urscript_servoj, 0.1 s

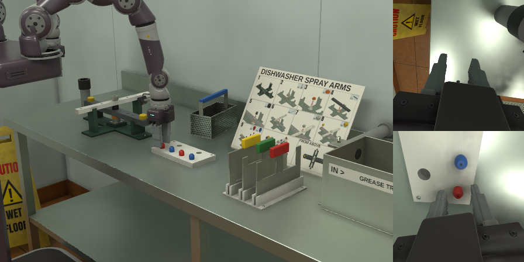R joints 39 51 40 77 -1 12 37, 351 -422 822, -1 0 -100, -97 -26 1, 40. L joints 23 35 27 103 1 15 -24, 386 326 939, 0 0 -100, 0 -100 0, 38. Torso joints 820. Base. Camera -827 -1891 1494, 64 70 -32, 73 -68 -2
servoj([0.6744, 0.8962, 0.6973, 1.3385, -0.0125, 0.2133, 0.6445]) # right
rq_move(146) # right
servoj([0.4036, 0.6152, 0.4728, 1.7931, 0.0128, 0.2558, -0.4128]) # left
rq_move(153) # left
set_torso([0.820])
set_base([0.000, 0.000, 0.0000])

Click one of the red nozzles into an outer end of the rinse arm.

servoj([0.6757, 0.9254, 0.7001, 1.3175, -0.0165, 0.1954, 0.6473]) # right
set_base([0.000, 0.000, 0.0001])
